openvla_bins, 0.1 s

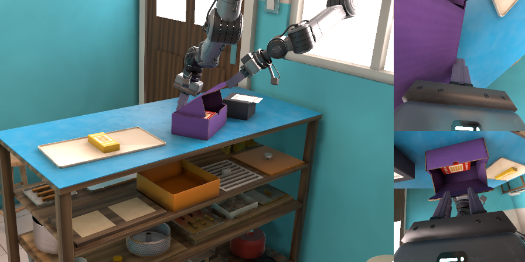R 126 -173 1708, -71 52 48, -36 31 -88, 40. L -62 -89 1817, -32 85 43, -87 -44 21, 0. Base. Camera 622, 5 -94 -35

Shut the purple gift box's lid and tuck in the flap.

128 134 130 129 126 131 110 128 128 128 128 128 128 1 128 128 128
